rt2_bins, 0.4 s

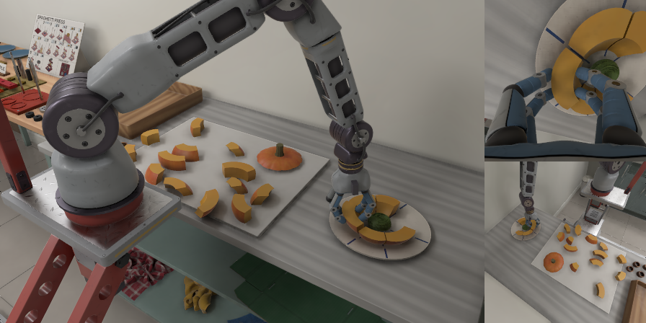R 652 -381 51, 8 -10 -99, 56 -82 13, 31, tips 18 -23 146, 18 24 146, -18 24 146, -18 -23 145. Base. Camera -193 -627 751, 69 49 -54, 57 -82 -2

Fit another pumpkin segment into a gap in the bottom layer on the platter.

0 129 127 122 128 128 128 223 128 126 129 128 131 129 128 131 130 128 125 130 128 128 128
